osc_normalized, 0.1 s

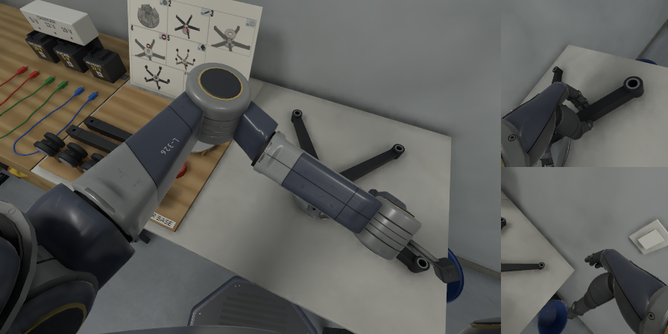R 463 -428 314, 0 0 -100, 100 0 0, 96, tips 15 -12 123, 21 106 124, 4 106 125, -13 107 122, -28 104 102. L 323 -239 24, 0 0 -100, -81 59 0, 19, tips 14 -27 124, 22 -61 125, 6 -62 125, -10 -43 56, -22 -41 51. Base. Head 9 58. Camera 101 8 573, 52 9 -85, 16 -99 0

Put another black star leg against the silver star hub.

[0.000, 0.000, 0.000, 0.000, 0.000, 0.000, -1.00, 0.000, 0.000, 0.000, 0.000, 0.000, 0.000, 0.000, 0.000, 0.000, 0.000, 0.000, 0.000, 0.000, 0.000, 0.000, 0.005, 0.001, -0.006, 0.000, 0.000, 0.000, 0.91, -0.013, 0.058, 0.045, 0.005, -0.027, 0.016, 0.004, -0.025, 0.019, 0.000, 0.000, 0.000, 0.000, 0.000, 0.000, 0.000, 0.000, 0.000, 0.000, 0.000]
